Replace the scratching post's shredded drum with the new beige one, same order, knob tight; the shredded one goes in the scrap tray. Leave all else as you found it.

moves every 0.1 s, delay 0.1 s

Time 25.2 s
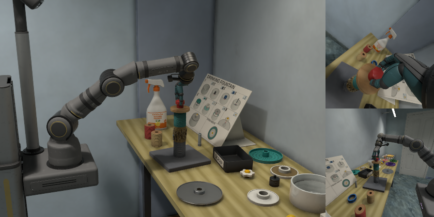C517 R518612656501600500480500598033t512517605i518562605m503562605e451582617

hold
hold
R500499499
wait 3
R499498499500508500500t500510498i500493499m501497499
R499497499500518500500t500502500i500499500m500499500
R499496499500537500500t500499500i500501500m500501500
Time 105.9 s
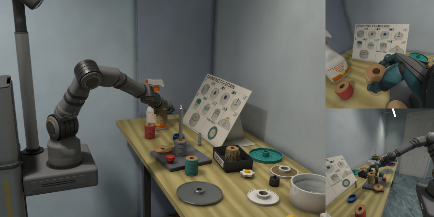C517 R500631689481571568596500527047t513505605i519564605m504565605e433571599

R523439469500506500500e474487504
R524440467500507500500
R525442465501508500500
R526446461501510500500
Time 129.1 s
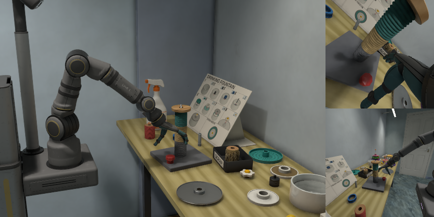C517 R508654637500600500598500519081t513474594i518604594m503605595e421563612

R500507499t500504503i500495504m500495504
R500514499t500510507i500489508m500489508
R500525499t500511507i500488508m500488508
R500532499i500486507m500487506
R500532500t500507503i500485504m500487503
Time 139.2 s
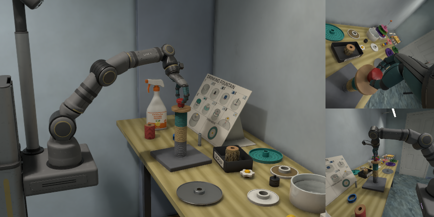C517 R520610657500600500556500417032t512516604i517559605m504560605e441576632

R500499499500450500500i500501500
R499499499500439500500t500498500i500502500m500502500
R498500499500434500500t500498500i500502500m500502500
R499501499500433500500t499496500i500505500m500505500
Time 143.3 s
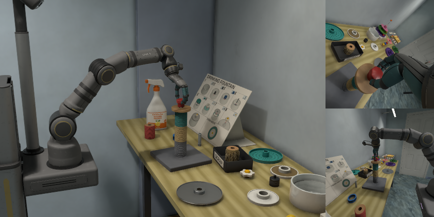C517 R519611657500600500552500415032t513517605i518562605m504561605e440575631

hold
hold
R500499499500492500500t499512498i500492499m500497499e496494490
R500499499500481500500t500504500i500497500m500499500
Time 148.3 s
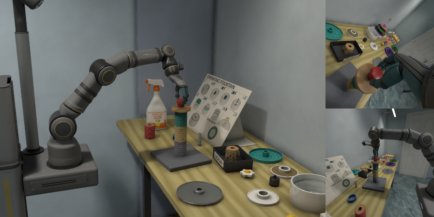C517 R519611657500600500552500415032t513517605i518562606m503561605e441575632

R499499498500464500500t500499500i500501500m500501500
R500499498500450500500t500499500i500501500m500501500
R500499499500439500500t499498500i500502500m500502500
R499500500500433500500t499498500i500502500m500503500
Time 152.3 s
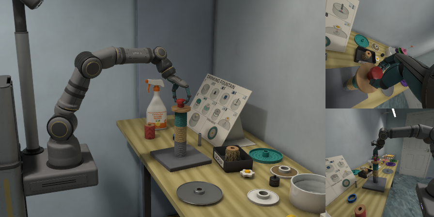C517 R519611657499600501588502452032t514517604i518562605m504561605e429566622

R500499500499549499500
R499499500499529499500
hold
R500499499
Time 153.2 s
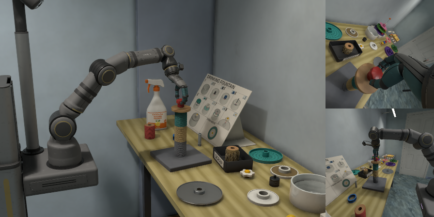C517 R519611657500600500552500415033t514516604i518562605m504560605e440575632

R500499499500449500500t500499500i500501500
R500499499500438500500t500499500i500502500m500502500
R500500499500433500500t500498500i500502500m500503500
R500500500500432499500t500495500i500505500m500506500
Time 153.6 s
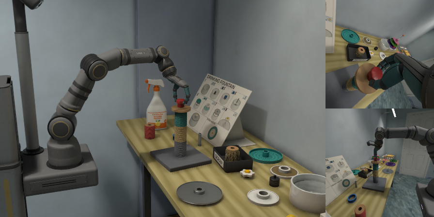C517 R519611657499600500584501445036t514514605i518564606m504562605e432568624

R500500500500431499500t499496500m500506500
R501499500500431499500e493497472
R502499499501431499500
R502498499501431499500
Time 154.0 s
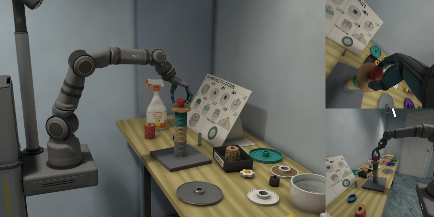C517 R519611657499600499600502506045t513510605i518568606m504568605e424563616

R502498499502431499500
R501497499502430500500
R501498499502430500500
R501498499501430500500
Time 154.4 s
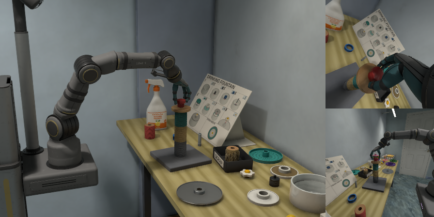C517 R519611657500600498564501577046t513510605i518568606m504569605e433569605

R501500499501434500500
R501502499500451500500
R500503499500471501500
hold
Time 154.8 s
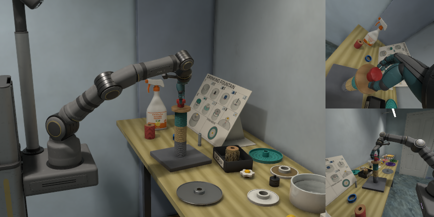C517 R519610657501600500499500600046t513510605i518568606m504569605e451584606

hold
R500500500
hold
hold
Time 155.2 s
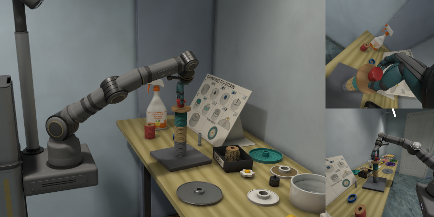C517 R519611657500600500488500599046t513510605i518568606m504569605e454587609

R500500500t500504500i500497500m500497500
R500501499500501500500t500510500i500492500m500492500
R500500499500508500500t500513500i500488500m500488500
R500499499500518500500t500502500i500499500m500499500
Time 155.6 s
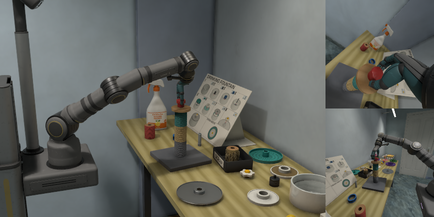C517 R519611657500600500488500599040t513513605i518565606m504566605e454587609

R500498499500535500500t500505499i500496499m500501500e467470473
R500499499500551500500t501512497i499493498m500499499
R499499499500562499500t502516496i499489497m500496498
R499500500500567499500t502514497
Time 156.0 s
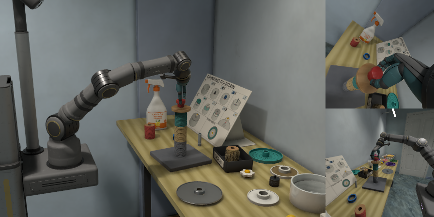C517 R519611657500600499517501599034t512517605i518563606m503564605e447580603

R500500499500569499500t502516496i499487497m500494499
R500500499501569499500
R500499499501569499500
R500499499501569499500
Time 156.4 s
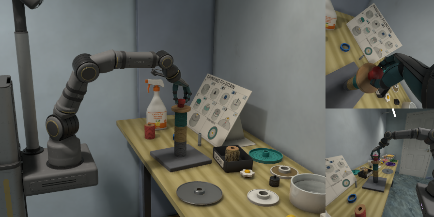C517 R519611657499600499583501556032t512518604i517563605m503562605e429566608

R500499499501569499500
R500499499500570499500
R501499499500570499500
R501499499499571499500
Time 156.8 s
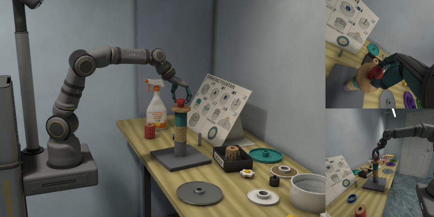C517 R519611657498600501599502487032t513518604i517563605m503562605e424563618

R501499499499571499500
R500499499498567499500
R500499499499550499500
hold
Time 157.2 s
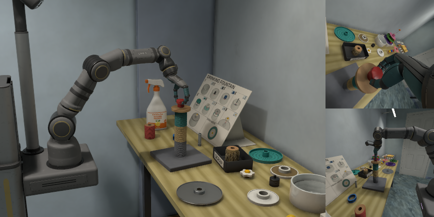C517 R519611657499600501565501424032t513517604i517562605m503561605e435570627

hold
hold
hold
hold
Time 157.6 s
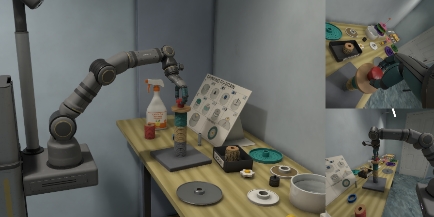C517 R519611657500600500551500414032t513517604i517562605m503561605e440575632

R500499499500492500500t500513497i500491498m500498499e497496492
R500499499500482500500t500505500i500497500m500499500
R500499498500464500500t500499500i500501500m500501500
R500499498500449500500t500499500i500501500m500501500
R500499499500438500500t500499500i500502500m500502500
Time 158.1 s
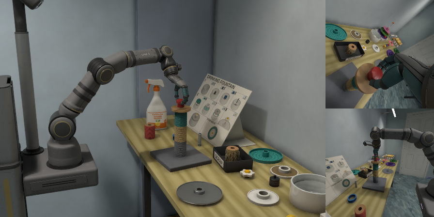C517 R519611657500600500563500422034t513515605i518563605m503561605e438572629

R499500499500433500500t500498500i500503500m500503500
R500500500500431500500t499495500i500505500m500506500
R500500500500430499500
R501499500500430499500t499497500e493497473
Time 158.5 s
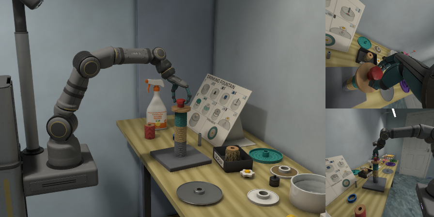C517 R519611657499600500595501469039t514513605i518565605m503564605e426565619

R502499499501430499500
R502498499501430499500
R502498500502430499500m500501500
R501497500502430499500
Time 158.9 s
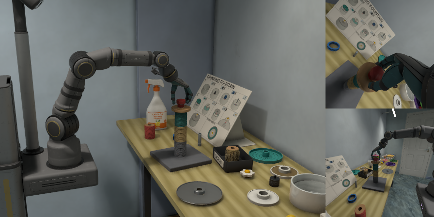C517 R519612657498600498591502540046t513510605i518568605m503568605e426565611

R501497500502430499500
R502498499502430500500
R501500499501433500500
R501502499501451500500
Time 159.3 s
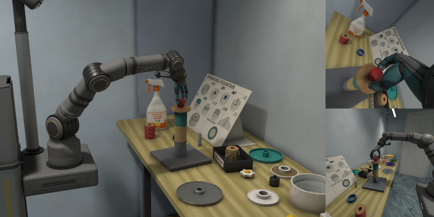C517 R519611657500600499540501592047t513509605i518569605m503569605e442576602

R500503500500471500500
hold
hold
hold
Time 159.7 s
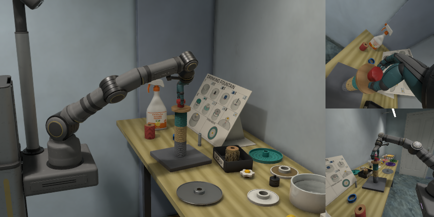C517 R519611657501600500489500599047t513509605i518569605m503569605e454587608

hold
R500500499t500503500i500497500m501497500
R500501499500502501500t500509500i500492500m501492500
R500500499500508501500t500512500i500488500m500488500
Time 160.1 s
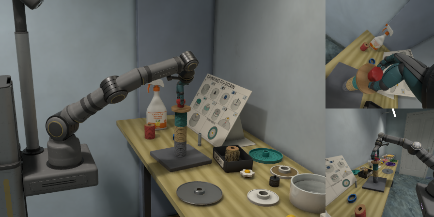C517 R519611657501600500488500599044t513511605i518567605m503567605e454587609

R500499500500518500500t500508500i500492500m500492500
R500498499500535500500t500502499i500499499m500502499e468470474
R500499499500551500500t501509498i500496499m500501499
R500499499501562500500t502515496i499492498m500498498
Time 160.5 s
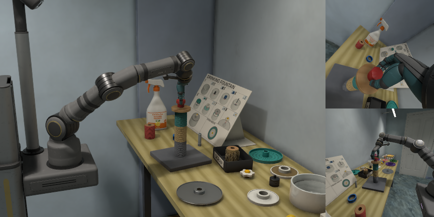C517 R519611657500600499509501600035t512515605i518563605m504563605e450583605

R500500499501567499500t502513497i499491498m500497499
R500500499500569499500t502516496i499487497m500494499
R500500499500569499500
R500500499500570500500
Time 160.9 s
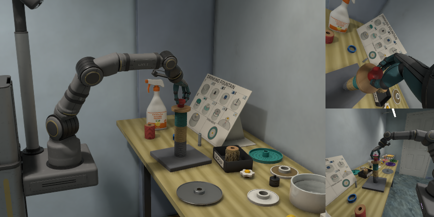C517 R519611657500600499571501570032t512518604i518563605m503562605e433569604

R500500498501569499500t502515497
R500499498501570499500
R500499498500570499500
R500499499500570499500
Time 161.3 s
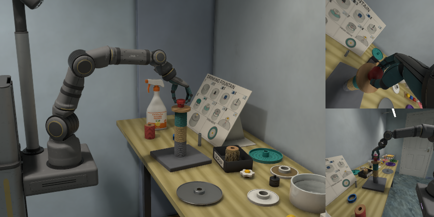C517 R519611657499600500600501505032t513518604i518563605m503562605e423563616

R501499499499570499500
R501500499499570499500
R500500499499567499500
R499500499499550499500
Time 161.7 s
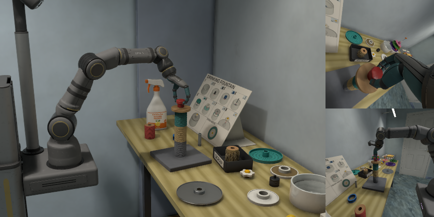C517 R519611657499600501583501444032t513517604i518562605m503561605e432568624

R499500499
R499500499499512500500
hold
hold
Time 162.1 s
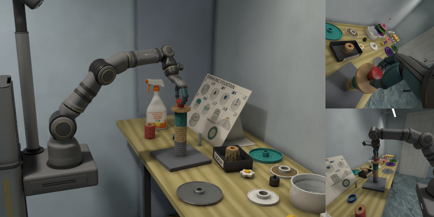C517 R519611657500600500551500414032t513517605i518562605m503561605e440575632

Rt500517496i499489498
R500500499500498500500t500513497i499492498m500497499
R500499499500492500500t500504500i500497500m500499500e496495491
R500499498500482500500t500499500i500501500m500501500
R500499498500465500500t500499500i500501500m500501500
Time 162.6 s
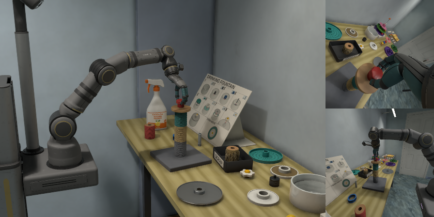C517 R519611657500600500552500414033t513516605i518562605m503561605e440575632

R500500499500449500500t500498500i500502500m500502500
R500500499500438500500t500498500i500502500m500503500
R499500499500432500500t499495500i500505500m500506500
R499500500500430500500i500504500
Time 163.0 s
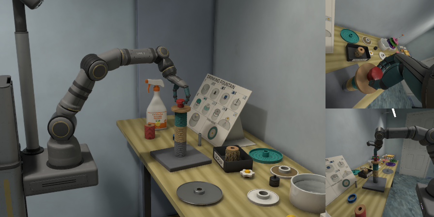C517 R519611657499600500583500444038t514513605i518564605m503563605e432568624

R500499500500430500500
R501499500500430499500t499499500e493498473
R502499499501431499500
R503498499502431499500
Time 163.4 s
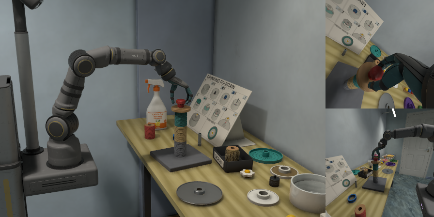C517 R518612657498600499599502515046t513509605i518568605m503568605e424563616

R502497499502430499500
R502497500502430499500
R501498500502429499500
R501498499502430500500
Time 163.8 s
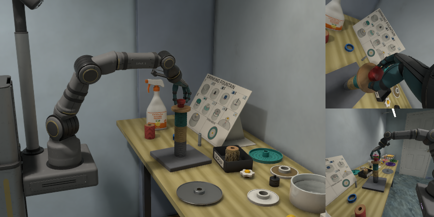C517 R519611657499600498564502577047t513509605i518568605m503568605e433569605

R501500499501434500500
R501502499501451500500
hold
hold
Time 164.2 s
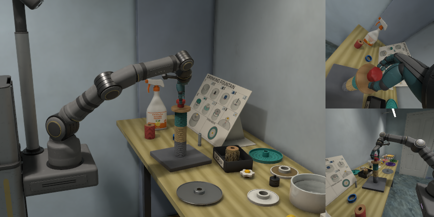C517 R519611657501600500499500600047t513509605i518568605m503568605e451584606

hold
hold
hold
R500500500t500503500i500497500m500498501
R500501499500501500500t500509500i500492500m500492501
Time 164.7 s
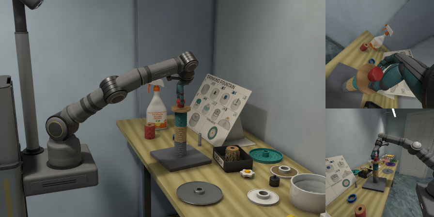C517 R519611657500600500489500599047t513509605i518568605m503568605e454587608

R500500499500508500500t500512500i500488500m500488500
R500499499500518500500t500506500i500495500m500495500
R500498499500535500500t500503499i500498499m500501499e469470476
R500499499500550500500t501510497i499495498m501499498
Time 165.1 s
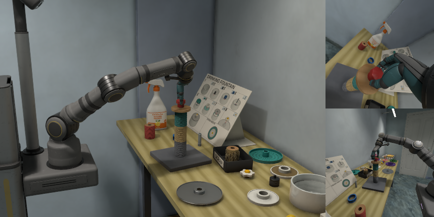C517 R519611657500600500498500600035t512515605i518563606m503562606e452585607

R500499499500562500500t502515496i499491498m501496498
R500500499500567500500
R500500499501569500500t501515497i499488498m500493499
R500500499501569499500
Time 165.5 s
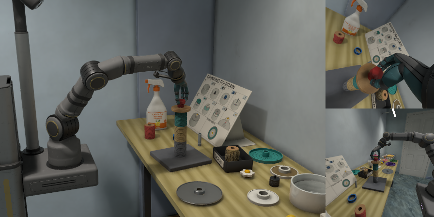C517 R519611657500600499549501587033t513517604i518563605m504563605e437572603

R500499498501570499500
R500499498500569499500
R500499498500569500500
R500499498500570500500
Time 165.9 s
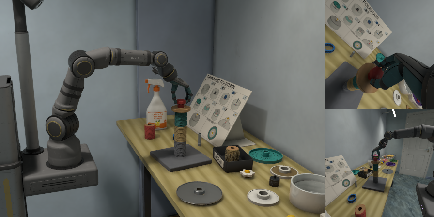C517 R519612657499600500597501523032t513518604i518563605m503562605e424564614

R500499498500570499500
R501499498499571499500
R501499499499571499500
R500499499498567499500
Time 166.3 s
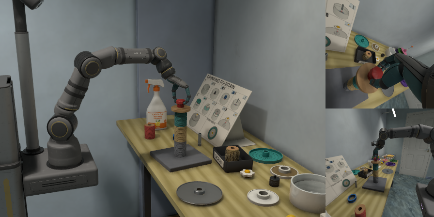C517 R519611657499600501588502452032t514517604i518562605m503561605e428566622

R499499499498550499500
hold
hold
hold
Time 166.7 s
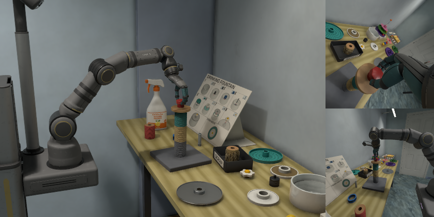C517 R519611657500600500552500415032t513516605i518561605m503561605e440574631

hold
hold
R500499499500500500500
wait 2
Rt500517496m500496499
R500499499500500500500
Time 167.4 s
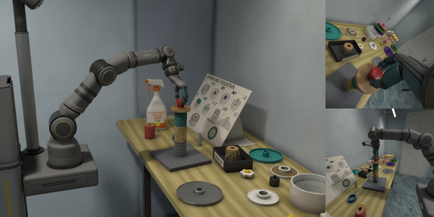C517 R519611657500600499551499414032t513516605i518562605m503561605e441575632

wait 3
R500499499500499500500t500516497i500490498
R499499499501491500500t500508499i500495499m500498499
R499499499501481500500t500499500i499500500m500501500
R499499498501464500500i500501500
R500499499500449500500t500499500i500502500m500502500
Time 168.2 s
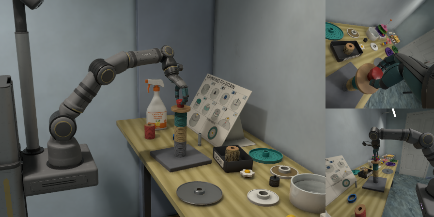C517 R519611657500600500556500417034t513516605i518562605m503561605e439574631

R500499499500438500500t499498500i500502500m500502500
R500500499500433500500t499497500i500503500m500504500
R499500499500431500500t499495500i500505500m500506500
R500500499500431499500
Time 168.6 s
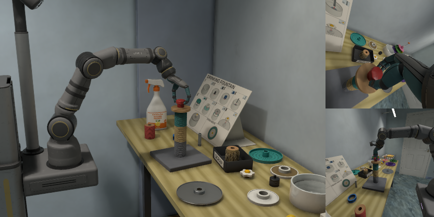C517 R519611657499600500588501453038t513514605i518564606m503563605e428566622

R501499499500431499500t500498500
R502499499501431499500e509504471
R503498500501431499500
R503498500502430499500
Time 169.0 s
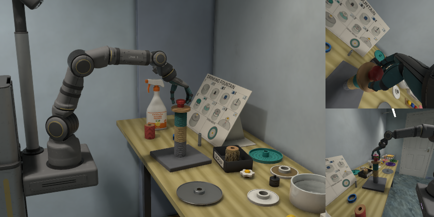C517 R518612657499600499597502524047t513510605i518569606m503569605e423563615

R502497500502430499500
R501498499502430500500
R501498499502430500500
R501500499501434500500
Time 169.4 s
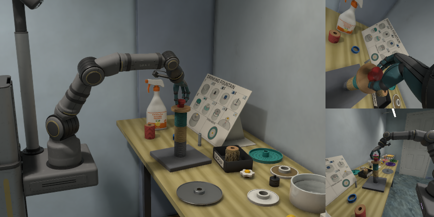C517 R519611657500600499548501587047t513510605i518569606m503569605e436571605

R501502499501451500500
hold
R499502499500488501500
hold
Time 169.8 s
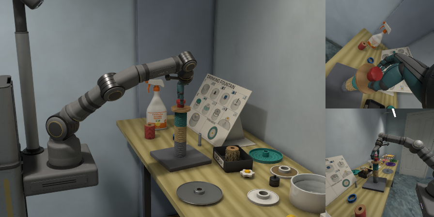C517 R519611657501600500495500600047t513510605i518569606m503569605e452585608

hold
hold
Rt500503500i500497500m500497500
R500501499500502500500t500509500i500492500m500491500
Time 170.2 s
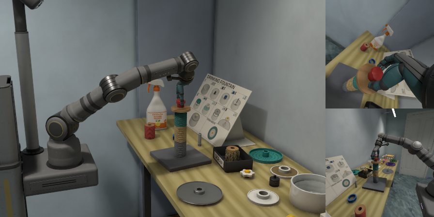C517 R519611657500600500488500599047t513510605i518569606m503569605e453586609

R500500499500508500500t500512500i500488500m500488500
R500499499500518500500t500503500i500496500m500497500
R500498499500535500500t500504499i500498499m501500499
R500499499500551500500t501511497i499494498m501499498e451458482
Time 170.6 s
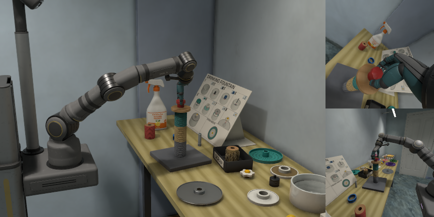C517 R519611657500600500498500600035t513515605i518563606m503563606e452584608

R500499499500562500500t501515496i499490498m500496498
R499500499500567499500
R500500499500569499500t502515497i499488498m500493499
R500499499500569499500
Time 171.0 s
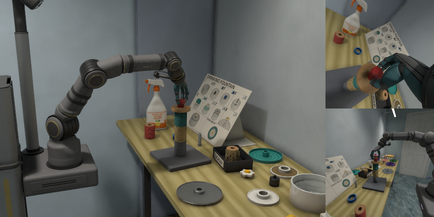C517 R519612657500600499557501582033t512518604i518563605m503562605e436571605

R500499498501569499500
R500499498501569499500
R500499499501569499500
R500499499500570499500
